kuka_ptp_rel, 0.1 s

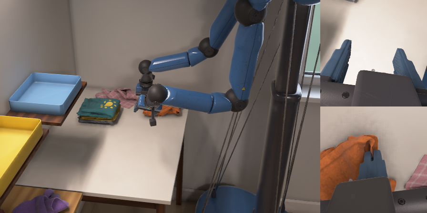R joints -6 19 57 0 -75 -84, 536 -170 43, 2 0 -100, 100 0 2, 2. L joints 19 -3 109 43 -95 -93, 472 186 240, 34 -61 -72, -94 -21 -26, 69. Torso joints 826. Base. Camera 163 1789 1232, 13 -85 -51, -99 -15 0

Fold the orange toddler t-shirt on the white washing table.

R: PTP_REL {A1 -0.31, A2 -1.19, A3 3.92, A4 -0.52, A5 -2.38, A6 0.39}
R: GRIP(0.6)
L: PTP_REL {A1 -0.02, A2 0.04, A3 -0.06, A4 -0.01, A5 0.02, A6 0.01}
